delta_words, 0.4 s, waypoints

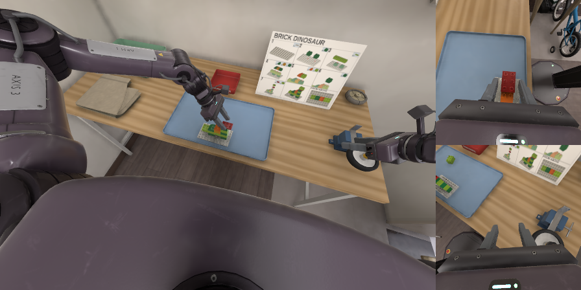R 447 425 230, -20 82 54, 94 0 35, 44. L 30 508 376, 52 83 -18, -33 0 -94, 44. Camera 634, 0 89 47, 100 0 0

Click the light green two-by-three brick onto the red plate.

R right 0 L left 10 up 31 away 27 ccw 15 tipright 1 open 4
